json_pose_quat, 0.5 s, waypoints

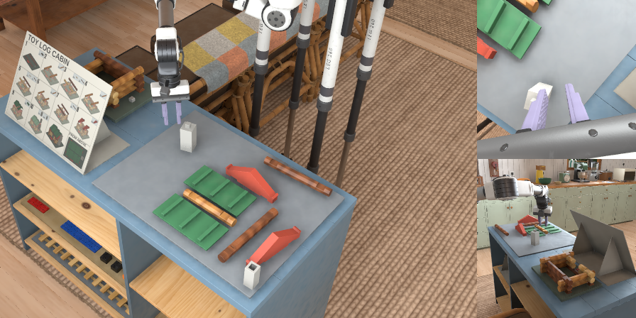R 717 -13 149, 13 20 -97, 79 -61 -2, 28. Base. Camera 1653 1036 1360, -55 -46 -70, -67 74 5
{"arm": {"position": [0.717, -0.013, 0.149], "rotation": [0.063, -0.891, -0.436, -0.106], "gripper": 0.028}, "base": [0.000, 0.000, 0.000]}

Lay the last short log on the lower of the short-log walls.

{"arm": {"position": [0.777, 0.174, 0.099], "rotation": [0.032, -0.765, -0.643, -0.029]}}
